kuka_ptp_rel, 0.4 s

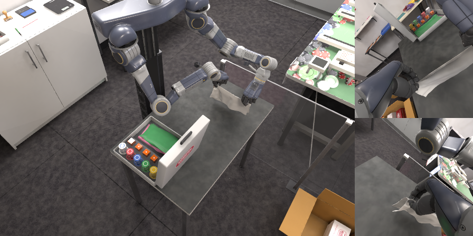R joints -15 42 -62 85 51 -69 -22, 275 218 138, 0 0 -100, -19 98 0, 0, tips 16 43 123, 23 56 124, 6 55 124, -10 43 56, -22 42 51. L joints 57 43 -56 80 72 -95 -73, 468 256 139, 0 0 -100, -19 98 0, 0, tips 16 -41 123, 24 -55 125, 7 -55 125, -10 -43 56, -22 -42 51. Torso joints 666. Base. Camera 1009 -620 1284, -48 36 -80, 62 79 -2

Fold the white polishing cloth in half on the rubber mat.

R: PTP_REL {A1 0.29, A2 -0.15, A3 -0.05, A4 0.49, A5 -0.09, A6 -0.27, A7 0.10}
L: PTP_REL {A1 0.06, A2 -0.20, A3 -0.06, A4 0.55, A5 -0.11, A6 -0.09, A7 0.40}
